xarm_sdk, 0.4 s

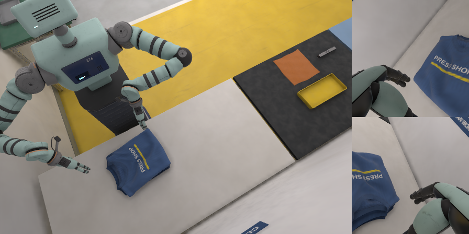R 416 -265 1134, 0 0 -100, 86 52 0, 81, tips 12 -10 103, 18 88 105, 3 89 106. L 357 100 1114, -5 0 -100, -99 16 5, 81, tips 13 11 103, 17 -90 104, 3 -89 105. Base. Camera 766 97 2051, -32 17 -93, 52 85 -3
right.set_servo_cartesian([416.2, -265.3, 1133.7, 179.8, 0.1, 121.2])
right.set_gripper_position(850)
right.move_thumb(12.5, -10.4, 103.3)
right.move_index(18.1, 88.3, 104.5)
right.move_middle(3.4, 89.1, 105.6)
left.set_servo_cartesian([356.6, 100.1, 1113.5, 177.0, -0.3, -99.0])
left.set_gripper_position(850)
left.move_thumb(12.9, 10.6, 103.2)
left.move_index(17.5, -89.5, 104.0)
left.move_middle(3.1, -89.1, 104.7)
base.move(0.0, 0.0, 0.0)

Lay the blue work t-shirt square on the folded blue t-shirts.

right.set_servo_cartesian([414.2, -265.7, 1134.0, 179.8, 0.2, 121.0])
right.move_thumb(12.3, -10.8, 103.9)
right.move_index(18.1, 88.7, 104.4)
right.move_middle(3.5, 89.3, 105.5)
left.set_servo_cartesian([357.3, 103.1, 1113.3, 176.9, -0.2, -98.9])
left.move_thumb(13.0, 10.7, 103.2)
left.move_index(17.4, -89.6, 104.4)
left.move_middle(3.1, -89.3, 104.7)
base.move(0.0, 0.1, 0.0)
